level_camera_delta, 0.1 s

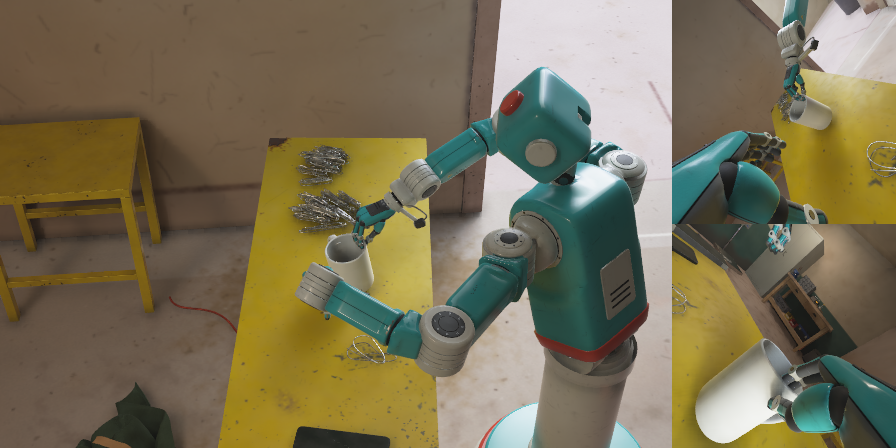R 21 1245 1393, -27 95 -15, -91 -31 -28, 0, tips 8 27 81, 15 34 82, 4 35 84, -7 28 37, -15 27 34. L -45 1168 1173, 0 98 18, 5 18 -98, 60, tips 10 4 82, 14 -66 83, 3 -66 82, -8 -66 80, -18 -65 69. Camera 1857, -2 65 76, 100 2 0

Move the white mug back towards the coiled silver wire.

R486500490499495500500t511531478i496483489m497476478r500500500l500500500 L500500500500500500501t500500500l500499500
